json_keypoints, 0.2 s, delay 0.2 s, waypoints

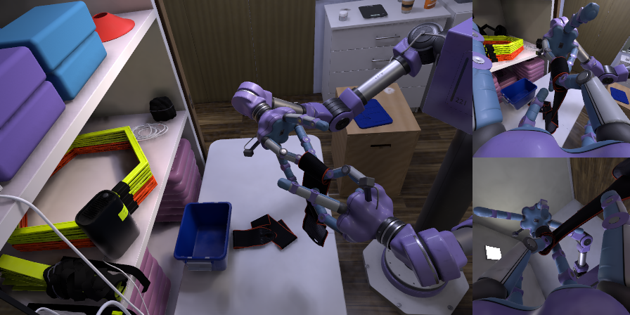R 683 -127 546, 0 97 -22, -99 -4 -16, 1, tips 0 -11 182, 123 0 174, 1 10 184, -122 0 175. L 712 -50 537, 0 -99 -16, -63 -13 76, 25, tips 0 23 178, 146 0 157, 0 -22 179, -145 0 159. Camera 1078 303 1140, -30 -66 -69, -83 54 -15
{"right": {"points": [683.2, -243.7, 572.7, 693.4, -126.4, 547.4, 672.6, -127.2, 544.1], "thumb": [0.0, -11.0, 181.7], "index": [123.2, 0.0, 173.9], "middle": [0.6, 9.8, 183.6], "ring": [-121.9, 0.0, 174.7]}, "left": {"points": [711.8, 68.4, 556.4, 697.4, -52.8, 554.3, 726.1, -47.2, 519.7], "thumb": [0.0, 22.9, 178.3], "index": [146.4, 0.0, 157.2], "middle": [0.1, -22.0, 178.6], "ring": [-144.8, -0.1, 158.7]}}

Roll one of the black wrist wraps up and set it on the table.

{"right": {"points": [682.2, -243.2, 572.5, 691.9, -125.8, 547.4, 672.2, -126.6, 544.3], "thumb": [0.0, 2.8, 174.2], "index": [119.2, 0.0, 176.2], "middle": [0.3, -9.5, 173.7], "ring": [-115.7, 0.0, 176.4]}, "left": {"points": [722.2, 65.3, 576.7, 700.9, -52.1, 551.0, 745.2, -51.0, 547.7], "thumb": [0.0, 22.3, 178.3], "index": [146.4, 0.0, 157.4], "middle": [0.1, -22.4, 179.0], "ring": [-146.8, -0.1, 157.4]}}
